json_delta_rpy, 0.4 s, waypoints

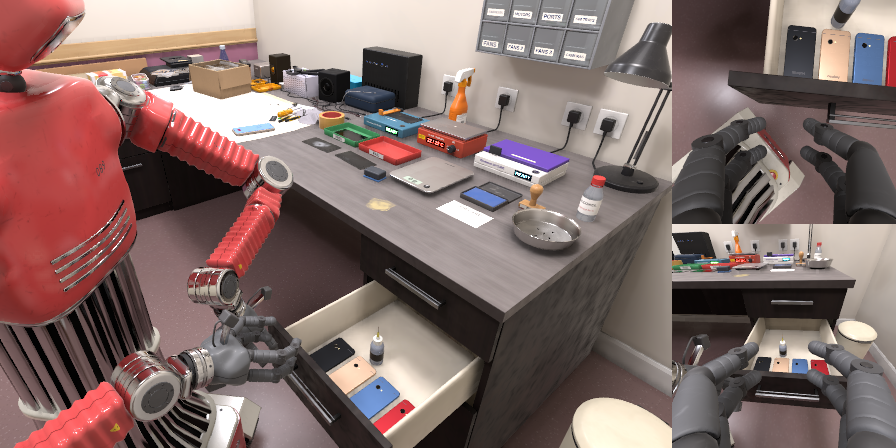R 456 -58 305, 59 73 -35, 77 -63 0, 54, tips 18 -35 147, 18 35 147, -18 35 146, -18 -35 146. L 371 67 137, 23 24 -94, 75 -66 2, 40, tips 18 28 147, 18 -28 146, -18 -28 146, -18 28 147. Camera 618 -568 874, -10 85 -52, 99 12 0

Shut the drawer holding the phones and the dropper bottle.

{"right": {"position": {"x": 0.1, "y": 0.1, "z": -0.1}, "thumb": {"thumb_x": 0.0, "thumb_y": -0.2, "thumb_z": -0.4}, "index": {"index_x": 0.0, "index_y": 0.6, "index_z": -0.4}, "middle": {"middle_x": 0.0, "middle_y": 0.3, "middle_z": 0.0}, "ring": {"ring_x": 0.0, "ring_y": 0.0, "ring_z": 0.4}}, "left": {"position": {"x": 9.6, "y": 10.2, "z": -21.9}, "rotation": {"roll": 1.4, "pitch": 0.2, "yaw": -4.0}, "index": {"index_x": 0.0, "index_y": -0.2, "index_z": 0.1}, "middle": {"middle_x": 0.0, "middle_y": 0.4, "middle_z": -0.2}, "ring": {"ring_x": 0.0, "ring_y": 0.1, "ring_z": -0.1}}}
